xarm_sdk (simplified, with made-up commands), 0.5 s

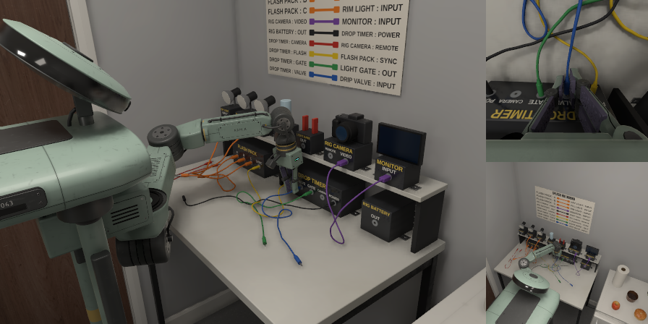R 778 112 54, 17 1 -99, -4 100 0, 9. Base. Camera 4 -787 630, 50 78 -37, 83 -56 -6
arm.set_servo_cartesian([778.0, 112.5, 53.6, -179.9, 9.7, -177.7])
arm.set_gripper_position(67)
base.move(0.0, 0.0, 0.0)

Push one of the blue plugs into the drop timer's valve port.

arm.set_servo_cartesian([786.6, 112.5, 55.1, -180.0, 11.5, -177.7])
arm.set_gripper_position(0)
base.move(-0.1, 0.0, 0.0)
